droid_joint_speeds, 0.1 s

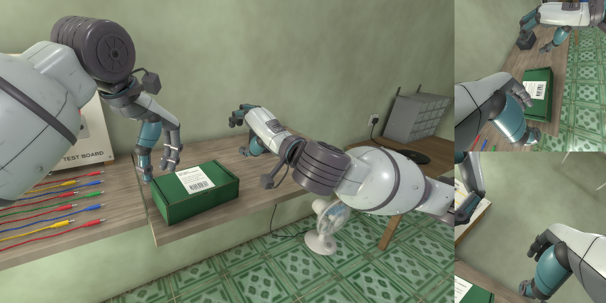R joints 99 45 -59 132 -8 -77 69, 786 -93 1009, 83 3 -56, 56 4 83, 56, tips 21 20 153, 30 96 154, 5 96 155. L joints 118 43 -54 105 85 -94 10, 733 138 993, -11 14 -98, -66 73 18, 50, tips 21 -23 153, 30 -94 155, 6 -94 154. Torso joints 243. Base. Camera 298 191 1250, 79 -40 -46, -44 -90 2

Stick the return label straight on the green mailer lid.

[0.00, 0.00, 0.00, 0.01, 0.00, -0.01, 0.00, 0.53, 0.000, 0.000, 0.000, 0.000, 0.000, 0.000, 0.000, 0.000, 0.000, 0.02, 0.08, 0.07, 0.01, 0.07, -0.06, -0.05, 0.57, 0.000, 0.000, 0.000, 0.000, 0.000, 0.000, 0.000, 0.000, 0.000, 0.000, 0.000, 0.000, 0.00]
